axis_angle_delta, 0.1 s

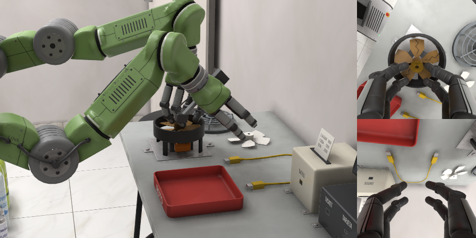R 685 -151 122, 69 6 -73, -8 100 0, 36, tips 18 -26 147, 18 26 146, -18 26 146, -18 -26 147. L 604 13 86, 0 0 -100, 86 52 0, 31, tips 18 23 147, 18 -23 146, -18 -23 147, -18 23 147. Base. Camera 211 -1291 609, 26 90 -36, 96 -28 0

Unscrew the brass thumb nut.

right position: 0.0 0.0 0.0; gripper: 3.7; thumb: 0.0 0.0 0.0; index: 0.0 0.1 0.1; middle: 0.0 0.0 0.0; ring: 0.0 0.0 0.0
left position: -0.8 -0.3 0.0; rotation: 0.00 0.00 -1.00 29.5; gripper: 3.1; thumb: 0.0 0.0 0.0; index: 0.0 0.0 0.0; middle: 0.0 0.0 0.0; ring: 0.0 0.0 0.0
base: 0.0 0.0 0.0
